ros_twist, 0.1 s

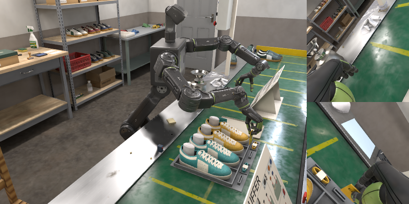R 529 -298 134, -4 -18 -98, 99 -12 -2, 0, tips 15 40 123, 17 52 123, 3 50 122, -10 40 66, -22 39 60. L 517 306 143, -3 -2 -100, 76 -65 -1, 94, tips 15 7 124, 21 -101 126, 4 -101 125, -13 -102 121, -28 -99 105. Base. Camera 356 -1493 837, -26 87 -43, 96 28 -1

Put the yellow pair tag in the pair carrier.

right_twist: {linear: {x: 0.004, y: -0.027, z: -0.119}, angular: {x: -0.04, y: -0.05, z: -0.24}}
right_gripper: {position: 0.000}
right_thumb: {thumb_x: 0.000, thumb_y: 0.000, thumb_z: 0.000}
right_index: {index_x: 0.000, index_y: 0.000, index_z: 0.000}
right_middle: {middle_x: 0.000, middle_y: 0.000, middle_z: 0.000}
right_ring: {ring_x: 0.000, ring_y: 0.000, ring_z: 0.000}
right_little: {little_x: 0.000, little_y: 0.000, little_z: 0.000}
left_twist: {linear: {x: 0.000, y: 0.000, z: 0.000}, angular: {x: 0.00, y: 0.00, z: 0.00}}
left_gripper: {position: 0.094}
left_thumb: {thumb_x: 0.000, thumb_y: 0.000, thumb_z: 0.000}
left_index: {index_x: 0.000, index_y: 0.000, index_z: 0.000}
left_middle: {middle_x: 0.000, middle_y: 0.000, middle_z: 0.000}
left_ring: {ring_x: 0.000, ring_y: 0.000, ring_z: 0.000}
left_little: {little_x: 0.000, little_y: 0.000, little_z: 0.000}
cmd_vel: {linear: {x: 0.000, y: 0.000}, angular: {z: 0.00}}
